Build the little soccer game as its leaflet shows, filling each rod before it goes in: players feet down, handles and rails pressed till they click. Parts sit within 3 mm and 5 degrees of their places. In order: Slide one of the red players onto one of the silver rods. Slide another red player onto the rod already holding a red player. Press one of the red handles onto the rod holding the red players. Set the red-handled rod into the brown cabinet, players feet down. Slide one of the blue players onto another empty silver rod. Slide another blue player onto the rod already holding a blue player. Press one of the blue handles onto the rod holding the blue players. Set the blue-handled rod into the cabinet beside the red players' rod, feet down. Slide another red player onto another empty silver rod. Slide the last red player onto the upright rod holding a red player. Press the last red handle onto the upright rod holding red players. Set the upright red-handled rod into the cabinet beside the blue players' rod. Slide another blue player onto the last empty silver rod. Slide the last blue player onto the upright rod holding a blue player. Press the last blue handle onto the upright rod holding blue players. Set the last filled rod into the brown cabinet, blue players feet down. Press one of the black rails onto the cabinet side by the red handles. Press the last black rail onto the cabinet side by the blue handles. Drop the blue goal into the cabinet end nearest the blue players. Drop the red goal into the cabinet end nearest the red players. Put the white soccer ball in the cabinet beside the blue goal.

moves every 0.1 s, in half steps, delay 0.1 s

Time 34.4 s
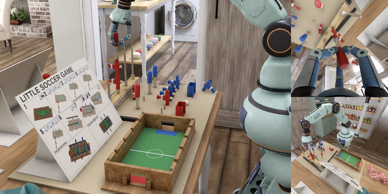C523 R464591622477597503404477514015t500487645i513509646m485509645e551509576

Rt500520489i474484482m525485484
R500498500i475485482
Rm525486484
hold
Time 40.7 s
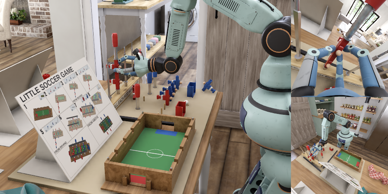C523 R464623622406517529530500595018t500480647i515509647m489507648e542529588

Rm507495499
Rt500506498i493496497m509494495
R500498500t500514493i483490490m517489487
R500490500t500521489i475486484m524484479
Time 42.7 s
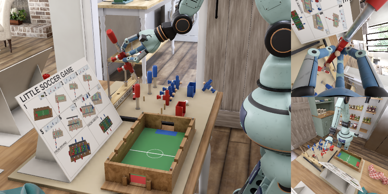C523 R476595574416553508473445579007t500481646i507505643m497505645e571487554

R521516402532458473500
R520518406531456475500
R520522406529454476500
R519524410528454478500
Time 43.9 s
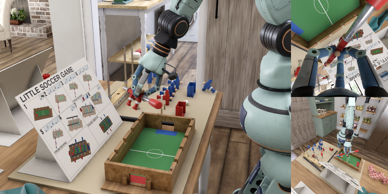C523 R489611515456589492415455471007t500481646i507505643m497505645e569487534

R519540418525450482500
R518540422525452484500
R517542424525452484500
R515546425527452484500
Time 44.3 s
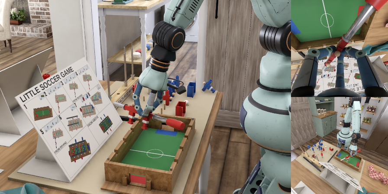C523 R494620497470595497428476435007t500481646i508505643m497505645e562493524

R515550425527452482500
R516552428525452482500
R514550436522458485500
R510538453517470490500
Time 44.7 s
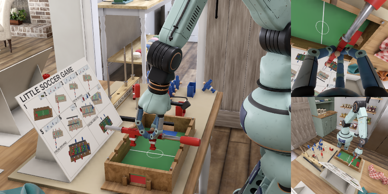C523 R498633480484598510459502409007t500481646i508505643m497505645e553506506

R507524471510480494500
R505512487505490497500
hold
hold
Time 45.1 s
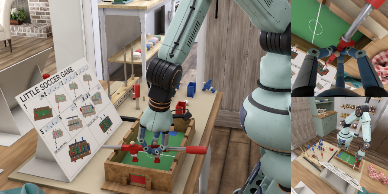C523 R500638474486598515471511405007t500481646i508505643m497505645e551510501

hold
hold
hold
hold
R500502500501500502500
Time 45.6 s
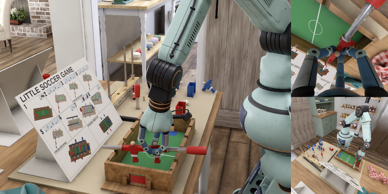C523 R500637474486598515471510405007t500481646i508505643m497505645e551510502

R499506498500502506500
R499512496501504513500
R501516494500504515500
R501520494499504512500
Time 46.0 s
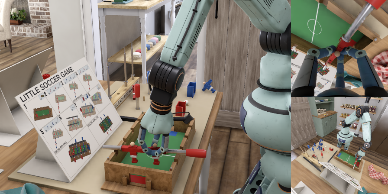C523 R499640474481597516469509406007t500481646i508505643m497505645e552511500

R501522496
R500518498499502504500
R500512500
R500508502
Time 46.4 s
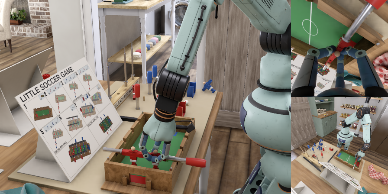C523 R499643473477596515466507406007t500481646i508505643m497505645e551512498

R501508504
R501506502
R501506502
hold
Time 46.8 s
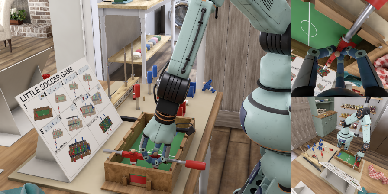C523 R500645473476596515466507406007t500481646i508505643m497505645e550513498

hold
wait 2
R500500502t500511495i490494494m511491492
Rt500499500i499500500m501500500
Rt500498500i502501500m498501500
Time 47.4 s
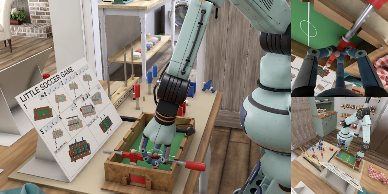C523 R499646473476596515466507406009t500481646i508506644m496506646e550514498

Rt500496500i503501500m497501500
Rt500490500i510505501m485507500
Rt500489500i514506502m478509500
Rt500495500i514507502m477508499
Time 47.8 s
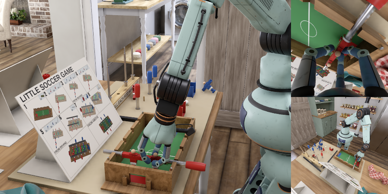C523 R500646474476596515466507406023t500474646i514509644m489510646e550514498

Rt500501500i508504501m489503500
Rm498500501
hold
Ri500500501
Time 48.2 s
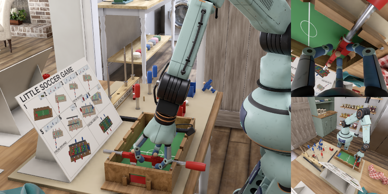C523 R500646474476596515466507406041t500472646i524514646m474515646e550514498

Rm501499500
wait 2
R500490500
R500478500
R503462505
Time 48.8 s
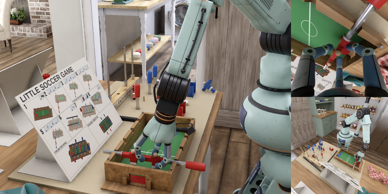C523 R499644474476596515466507406040t500472646i524514647m475514646e551513498

R505450514t500503500i497498500m503498500
R509448529498504501500t500505499i493495498m507496498
R514454543495506503500t500502500i498498500m503499500
R517462554493508502500t500507498i490494496m509495497
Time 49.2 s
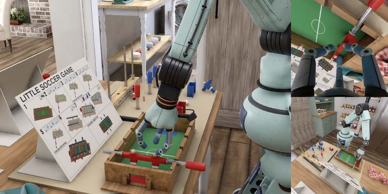C523 R501633479475596514464504407031t500476646i520511646m480512646e556503505

R518470558493508502500t500499501i502501501m499501501
R519476565495510503500m498501501
R518480567496510501500
R516484566496512501500
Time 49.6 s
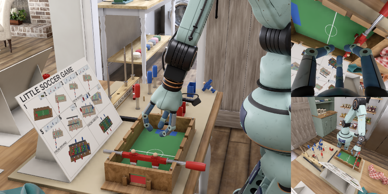C523 R505628491474596511459499409031t500476647i520511646m480512646e560497513

R518486568496514501500i501501500
R518490568494514500500
R518492567494514500500
R518492568496516501500
